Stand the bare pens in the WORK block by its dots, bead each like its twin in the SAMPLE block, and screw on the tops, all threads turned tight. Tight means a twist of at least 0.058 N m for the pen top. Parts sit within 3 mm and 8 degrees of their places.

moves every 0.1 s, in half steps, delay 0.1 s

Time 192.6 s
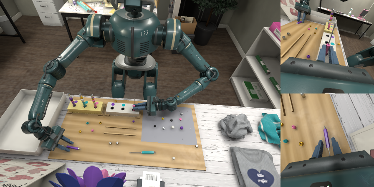C551 R414708327556582489481500402029e391645405 L496694382404526505505500600012e607662423

R500500500500500500480 L502506500500500500517
hold
hold
hold
hold
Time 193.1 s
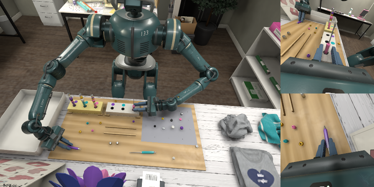C551 R414708327556582490482500402012e391645405 L496695382404526505505500600029e607663423

hold
R500490500500504502496 L512496499500500498500e508484498
R500472500501510508500 L536492496500500494500
R504458506503520516500 L549492483499500482500
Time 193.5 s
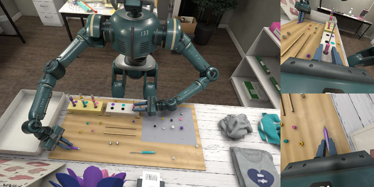C551 R414706327555583489479500402012e388643407 L498694381404527505505500600029e609659423

R513456517508532526500 L546500465498500466500
R520460529512542531500 L539506447497498452500
R528464538518550535500 L531514424498498440500
R535466548522556535500 L526520402497496428500
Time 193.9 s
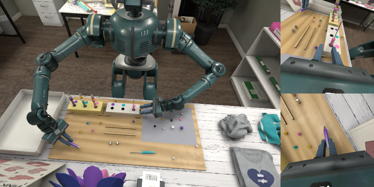C551 R417699330538591483460500408012e381637412 L506694375412547504505500600029e612651418

R540470556528558536500e509454481 L519522389497496422500
R544472561532562536500e528458464 L515522383497494418500
R546474565538562532500 L511522385497494420500
R548476567540562528500 L509520391497496422500
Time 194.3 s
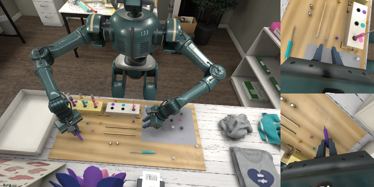C551 R425692341507599493426500432012e382628409 L511698353449586502502499600029e598640397

R550478565541558521500 L506516401499496428500
R550480561541554515500 L502512412500496436500
R550482561541552511500 L501510424498498444500
R550484561541550507500 L498508438499500454500
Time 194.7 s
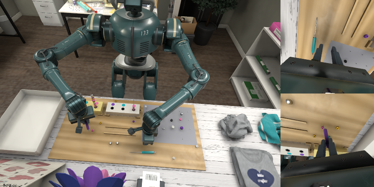C551 R436687356493596526404500473012e393625399 L513701329504600500498500600029e560632380

R554484561542552503500 L497508454500500464500
R558484564544556499500 L496506474501500480500
R566484568548558495500 L498506492501500492500
R570486568548560491500
